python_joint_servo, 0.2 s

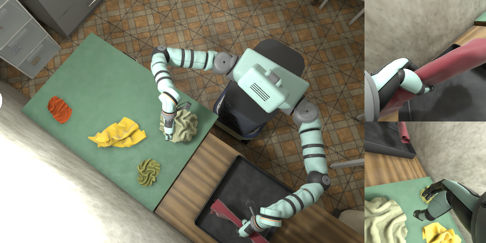R joints 104 87 -44 109 121 -95 55, 597 -237 163, 0 0 -100, 91 42 0, 40, tips 13 13 104, 18 66 105, 4 66 105. L joints 108 65 -55 73 100 -85 61, 764 241 105, 0 -16 -99, -100 0 0, 2, tips 11 -25 104, 15 -41 105, 3 -38 103. Torso joints 37. Base. Camera 748 -56 1245, -20 -15 -97, -57 82 -1
right.servo_j([1.815, 1.515, -0.762, 1.901, 2.112, -1.660, 0.963])
right.gripper.move(0.040)
right.move_thumb(0.013, 0.013, 0.104)
right.move_index(0.018, 0.066, 0.105)
right.move_middle(0.004, 0.066, 0.105)
left.servo_j([1.882, 1.131, -0.967, 1.268, 1.752, -1.486, 1.061])
left.gripper.move(0.002)
left.move_thumb(0.011, -0.025, 0.104)
left.move_index(0.015, -0.041, 0.105)
left.move_middle(0.003, -0.038, 0.103)
torso.move(0.037)
base.move(0.000, 0.000, 0.000)

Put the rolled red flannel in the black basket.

left.servo_j([1.831, 1.123, -0.969, 1.286, 1.707, -1.431, 1.059])
left.gripper.move(0.000)
left.move_thumb(0.014, -0.040, 0.100)
left.move_index(0.016, -0.029, 0.100)
